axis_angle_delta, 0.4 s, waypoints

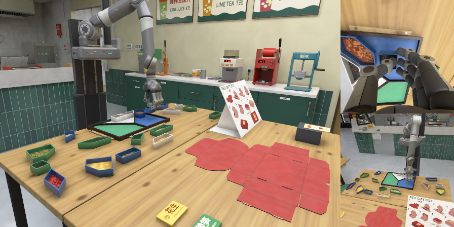R 456 256 94, 8 3 -100, 93 37 9, 0, tips 0 -12 175, 30 6 177, 0 9 178, -30 7 177. Base. Camera 1636 -419 448, -79 54 -28, 56 83 2

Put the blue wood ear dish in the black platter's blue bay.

position: -0.9 -2.9 -0.6; rotation: -0.08 0.37 -0.92 1.4; thumb: 0.0 1.5 -0.7; index: 0.0 -0.6 -0.3; middle: 0.0 -1.1 -0.4; ring: 0.0 -0.6 -0.3
base: 0.0 0.0 0.0
